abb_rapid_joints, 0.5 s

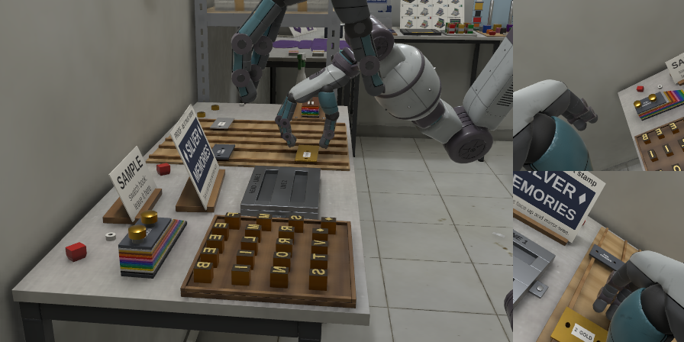R joints 44 22 -24 130 10 -100 33, 617 -121 51, 2 1 -100, 100 0 2, 51, tips 21 22 153, 30 94 154, 5 94 154. L joints 61 95 -24 127 72 -70 50, 580 469 291, 0 0 -100, -98 -20 0, 119, tips 22 14 152, 30 -130 154, 6 -130 154. Torso joints 441. Base. Camera 545 1114 415, 14 -93 -34, -99 -15 0
T_ROB_R: MoveAbsJ [43.7,22.5,-24.4,129.9,10.4,-100.2,33.3], vmax, fine, tool0;
T_ROB_R: g_MoveTo 51.0;
T_ROB_R: Set_thumb [21.2,22.4,153.4];
T_ROB_R: Set_index [29.6,93.7,154.3];
T_ROB_R: Set_middle [5.5,93.8,154.2];
T_ROB_L: MoveAbsJ [60.7,95.1,-23.5,126.9,72.4,-70.5,49.9], vmax, fine, tool0;
T_ROB_L: g_MoveTo 119.0;
T_ROB_L: Set_thumb [21.6,13.5,151.9];
T_ROB_L: Set_index [29.9,-129.7,153.6];
T_ROB_L: Set_middle [5.8,-130.2,154.5];
Set_torso [441.1];
Set_base [0.0,0.0,0.0];

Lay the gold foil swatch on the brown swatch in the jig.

T_ROB_R: MoveAbsJ [42.4,22.9,-24.3,128.8,10.1,-97.8,33.2], vmax, fine, tool0;
T_ROB_R: g_MoveTo 51.1;
T_ROB_R: Set_thumb [21.2,22.5,153.3];
T_ROB_R: Set_index [29.5,93.6,154.3];
T_ROB_R: Set_middle [5.5,93.7,154.3];
T_ROB_L: MoveAbsJ [60.7,95.2,-23.6,127.0,72.4,-70.4,49.9], vmax, fine, tool0;
Set_base [0.1,-0.1,0.0];
